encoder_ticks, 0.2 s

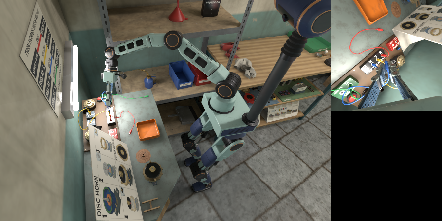R joints 44 60 31 60 9 66 -15, 661 -177 157, 24 51 -82, 20 81 56, 11. Torso joints 389. Base. Camera 532 658 1017, -17 -63 -76, -98 22 4
2551,2732,2399,2727,2148,2796,1874,11,389,0,0,2048

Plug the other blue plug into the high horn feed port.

2587,2745,2466,2751,2146,2724,1691,0,389,0,0,2048
